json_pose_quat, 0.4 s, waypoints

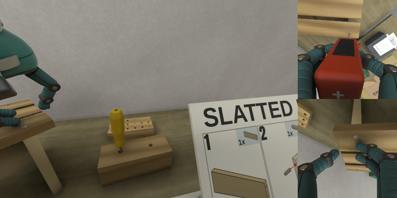R 385 239 973, 38 32 -87, -79 61 -13, 30, tips 0 -24 145, 12 23 146, -12 23 147. L 248 522 1115, 6 -5 -100, -83 55 -8, 34, tips 0 23 143, 12 -28 146, -12 -28 147. Base. Head 0 22. Camera 200 -1 1069, 93 0 -37, 0 -100 0
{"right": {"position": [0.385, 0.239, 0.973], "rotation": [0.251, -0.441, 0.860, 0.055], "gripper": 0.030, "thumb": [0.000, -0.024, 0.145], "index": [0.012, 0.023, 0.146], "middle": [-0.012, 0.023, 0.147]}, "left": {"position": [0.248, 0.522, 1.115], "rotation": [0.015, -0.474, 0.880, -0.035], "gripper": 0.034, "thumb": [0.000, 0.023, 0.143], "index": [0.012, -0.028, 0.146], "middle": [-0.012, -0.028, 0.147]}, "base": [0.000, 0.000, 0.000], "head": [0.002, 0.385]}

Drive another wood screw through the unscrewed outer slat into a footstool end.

{"right": {"position": [0.385, 0.240, 0.967], "rotation": [0.250, -0.442, 0.860, 0.051], "gripper": 0.036, "thumb": [0.000, -0.025, 0.145], "index": [0.012, 0.034, 0.150]}, "left": {"position": [0.248, 0.523, 1.104], "rotation": [0.006, -0.467, 0.884, -0.031], "gripper": 0.020, "thumb": [0.000, -0.019, 0.117], "index": [0.012, 0.012, 0.128], "middle": [-0.012, 0.012, 0.129]}}
